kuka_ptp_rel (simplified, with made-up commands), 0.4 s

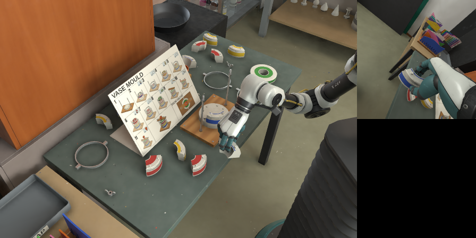R joints 1 25 130 40 -87 -15, 408 -234 196, 6 0 -100, 81 58 5, 28, tips 15 26 124, 24 68 125, 6 69 125, -10 43 56, -22 41 51. Torso joints 444. Base. Camera 775 486 1148, -17 -67 -72, -97 24 0

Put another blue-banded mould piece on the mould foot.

PTP_REL {A1 0.03, A2 -0.05, A3 -0.03, A4 -0.03, A5 -0.04, A6 -0.03}
GRIP(13.0)
SET_base({forward -40.8, left -73.0, turn_left 4.37})
